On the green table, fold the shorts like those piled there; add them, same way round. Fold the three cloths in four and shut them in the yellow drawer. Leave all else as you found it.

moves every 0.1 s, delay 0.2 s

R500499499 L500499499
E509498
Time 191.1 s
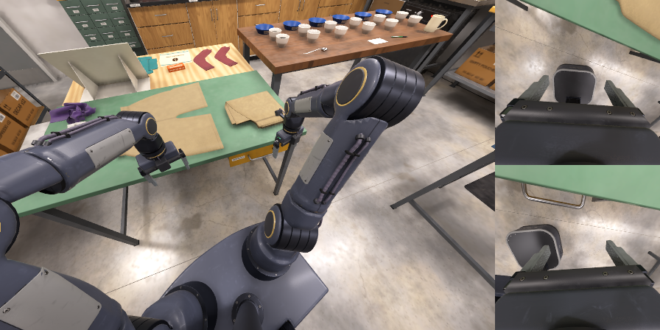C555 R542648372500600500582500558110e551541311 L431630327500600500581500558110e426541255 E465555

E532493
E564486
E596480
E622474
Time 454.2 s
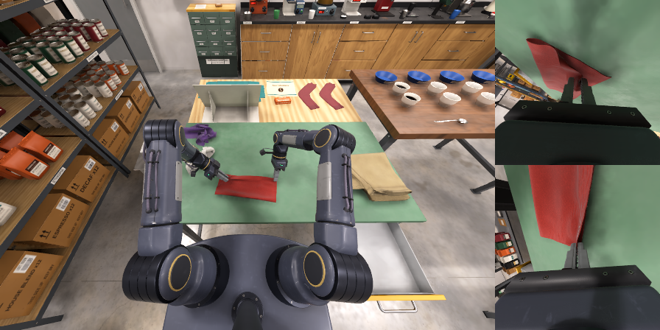C555 R536696359493586450492550586002e564595333 L472695360568571483492531595013e441586331 E500555

L498494503
L497488502
L497484502
L497483501
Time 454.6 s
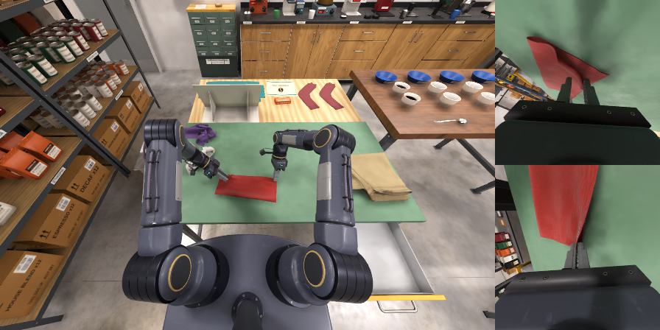C555 R536696359493586450492550586002e564595333 L471693361567572483492531595022e441584330 E500555

L499487499502503501500
L501492497506506504500
L503496496509508506500
L503496496510509507500
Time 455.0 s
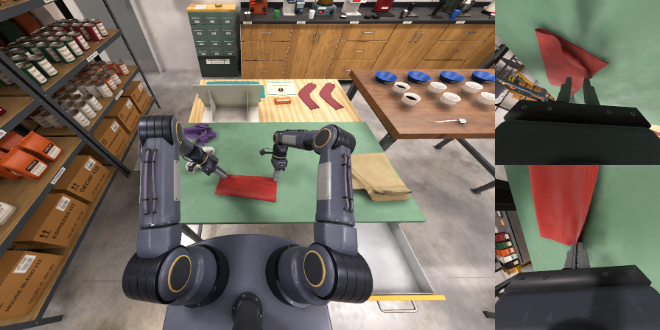C555 R536696359493586450492550586002e564595333 L470688361564575483495526596022e443579328 E500555

L503496495510509507500
L503496495509509507500
L503496495509509507500
L503496496510509507500
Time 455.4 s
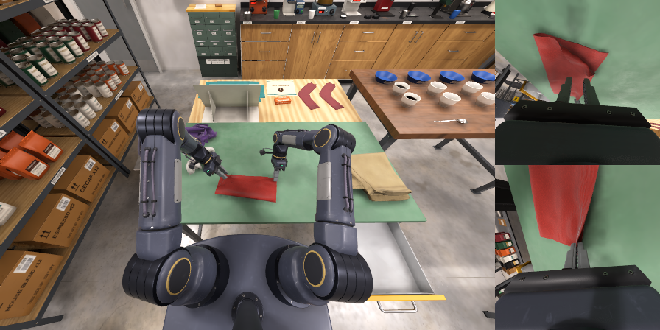C555 R536696359492586450492550586002e564595333 L471686360555582486505514599022e446574326 E500555

L503496496510509507500
L503496496509509506500
L503497496507506505500
hold
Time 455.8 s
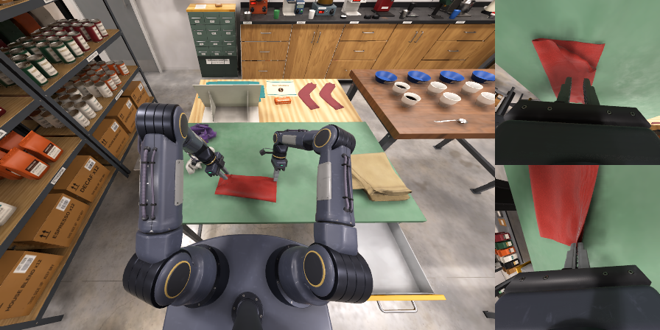C555 R536696359492586450492550586002e564595333 L473685358544590492520499598022e451566321 E500555

L500499499501501501500
hold
hold
L509503500500498505496
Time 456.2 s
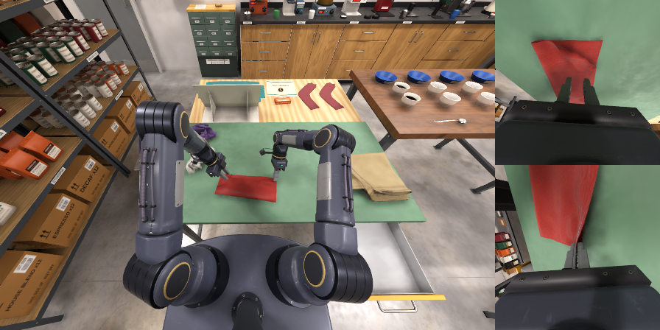C555 R536696359492586450492550586002e564595333 L473685358541591494522496597022e453565320 E500555

L517507502501497511493
L520509503501496514500
L520509503501496515490
L519509503501497514500
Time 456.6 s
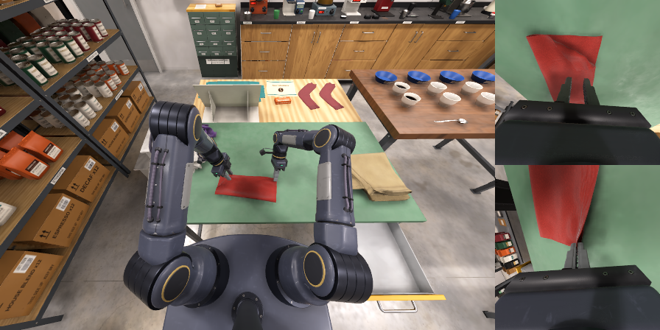C555 R536696359492586450492550586002e564595333 L479687359529596496519499598022e465565319 E500555

L518509503502497513500
L510510502501498508500
L503511500501499503500
L499513499
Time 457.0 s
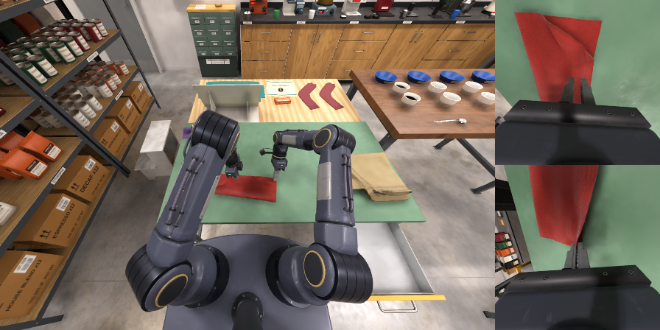C555 R536696359492586450492550586002e564595333 L486692361511599498515500599012e483570315 E500555

L499512499
L498508499
L498505499
L498503499
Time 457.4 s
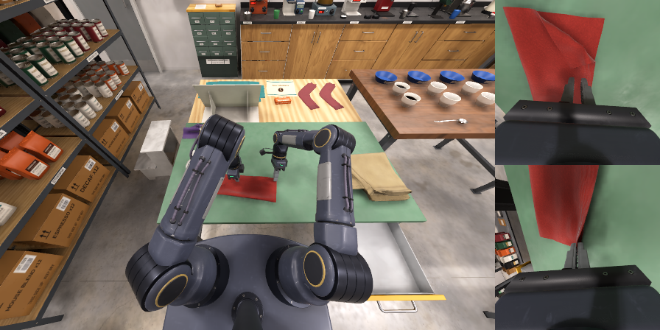C555 R536696359492586450492550586002e564595333 L486697361511599499514500599012e484573317 E500555

L497502499
L493501500
L489500501
L488499501
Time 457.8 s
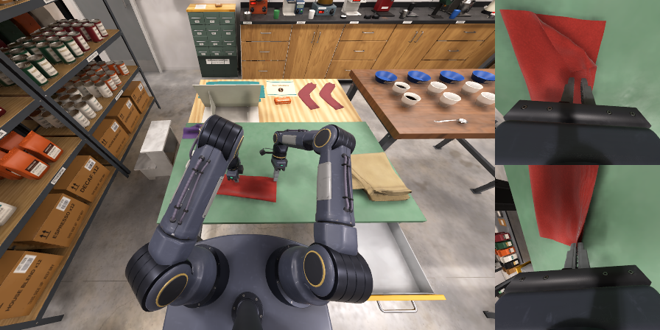C555 R536696359492586450492550586002e564595333 L484698361511599499514500599012e483574318 E500555

L488499501
L488499501
L487500501
L488500501
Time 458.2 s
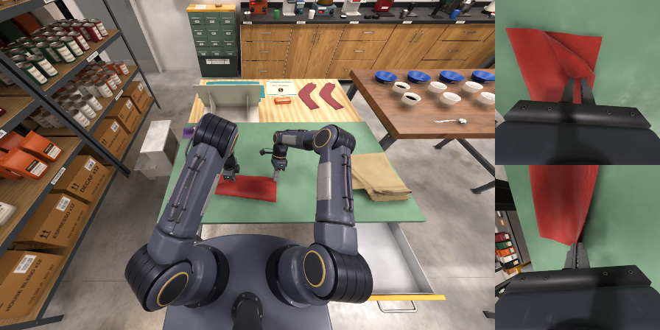C555 R536696359492586450492550586002e564595333 L480698362511599499514500599012e480574319 E500555

L489499501
L488499501
L488499501
L488499501
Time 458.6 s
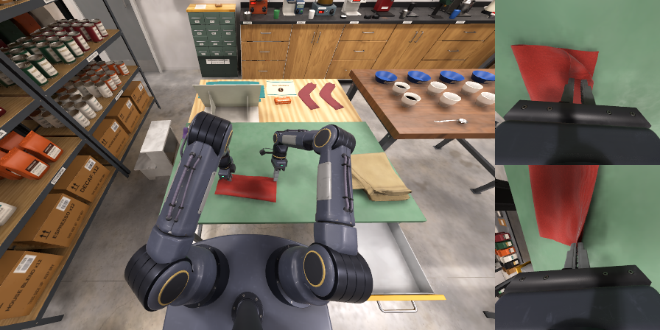C555 R536696359492586450492550586002e564595333 L474698362511599499514500599012e476574321 E500555

L488500500
L488500500e496503503
L489499501
L489499501
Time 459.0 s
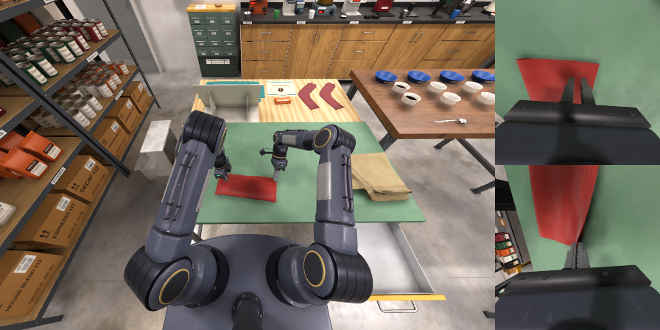C555 R536696359492586450492550586002e564595333 L469698363511599499514500599012e473574322 E500555

L489499502
L489499502
L490499501
L490500501
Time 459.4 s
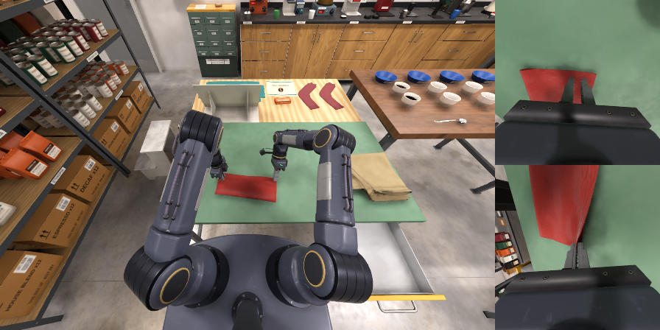C555 R536696359492586450492550586002e564595333 L464698364511599499514500599012e470574323 E500555

L490499502
L490499502
L489499502
L489500501
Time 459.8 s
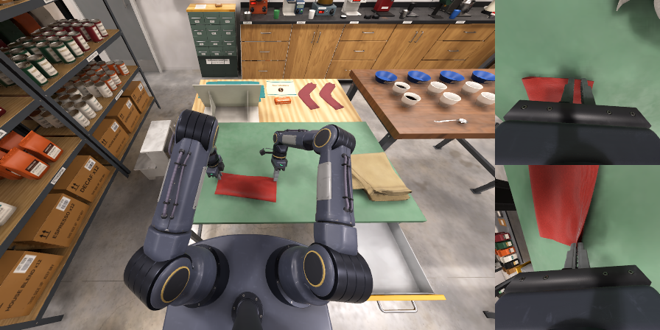C555 R536696359492586450492550586002e564595333 L460698365511599499514500599012e468574324 E500555

L490498501
L493491499
L496483497
L498480496
